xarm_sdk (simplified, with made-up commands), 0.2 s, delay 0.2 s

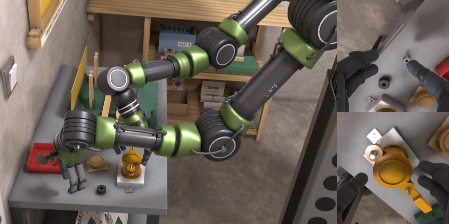R 497 232 91, -1 -3 -100, 91 -42 0, 69, tips 0 -44 146, 12 43 146, -12 42 147. L 637 368 76, 0 0 -100, 70 -71 0, 39, tips 0 29 145, 12 -27 146, -12 -28 147. Base. Camera 301 1189 920, 9 -82 -57, -98 -16 8
right.set_servo_cartesian([497.3, 232.4, 91.2, 179.7, 1.6, 64.9])
right.set_gripper_position(468)
right.move_thumb(0.0, -44.1, 145.7)
right.move_index(11.5, 42.6, 146.5)
right.move_middle(-11.5, 42.4, 146.5)
left.set_servo_cartesian([636.6, 367.7, 76.2, 179.9, 0.0, 44.7])
left.set_gripper_position(263)
left.move_thumb(0.0, 28.6, 145.1)
left.move_index(11.5, -27.4, 146.2)
left.move_middle(-11.5, -27.6, 146.5)
base.move(0.0, 0.0, 0.0)

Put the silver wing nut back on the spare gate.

right.set_servo_cartesian([498.9, 173.8, 138.6, 177.0, -7.6, 57.9])
right.set_gripper_position(470)
right.move_thumb(0.0, -44.6, 145.7)
right.move_index(11.5, 43.3, 146.4)
right.move_middle(-11.5, 42.8, 146.5)
left.set_servo_cartesian([644.0, 339.0, 61.7, 179.9, 0.2, 53.8])
left.set_gripper_position(269)
left.move_thumb(0.0, 29.2, 145.2)
left.move_index(11.5, -27.8, 146.3)
left.move_middle(-11.5, -27.7, 146.7)
base.move(0.1, 0.1, 0.0)
